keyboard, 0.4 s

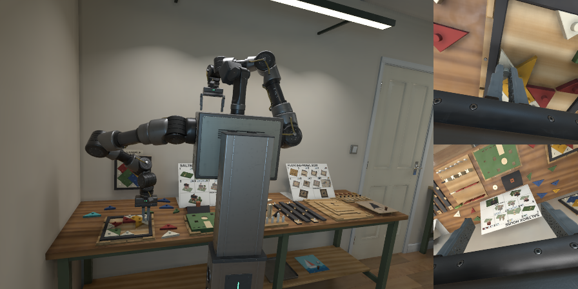R -31 -18 1299, 0 100 0, -98 0 -17, 110. L -334 578 1112, -1 100 1, -96 0 -28, 10. Base. Camera 1434, 1 14 99, 100 -8 0

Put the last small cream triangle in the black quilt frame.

L> f10 x10
